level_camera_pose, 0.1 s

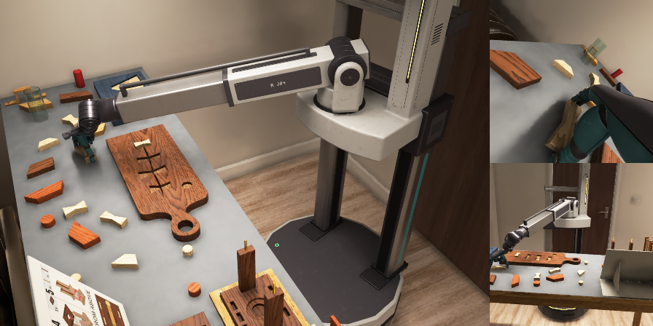R -585 999 1365, 0 100 0, -63 0 78, 93, tips 15 -10 122, 24 103 119, 7 105 123, -9 31 79, -18 32 70. Base. Camera 1018, -1 61 79, 100 2 0
R354750591500600500437500578093t500500500i500500500m500500500r500500500l500500500 B500500500

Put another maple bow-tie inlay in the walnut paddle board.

Rt500503500i500497501m500496500r500500499l500501500
